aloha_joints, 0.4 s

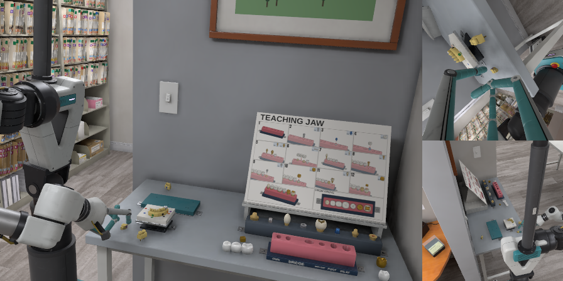R joints 82 87 -111 125 -47 37 -29, 358 -121 23, 5 81 -58, -88 -24 -41, 42, tips 0 -22 199, -35 -20 145, -18 10 200. Torso joints 273. Camera 881 -980 579, -28 92 -28, 95 31 6
[1.427, 1.518, -1.936, 2.187, -0.819, 0.638, -0.505, 0.24, 0.000, -0.022, 0.199, -0.035, -0.020, 0.145, -0.018, 0.010, 0.200, 0.273]

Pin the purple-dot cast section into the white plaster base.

[1.402, 1.483, -1.947, 2.167, -0.807, 0.619, -0.543, 0.24, 0.000, -0.023, 0.200, -0.034, -0.020, 0.146, -0.018, 0.010, 0.199, 0.273]
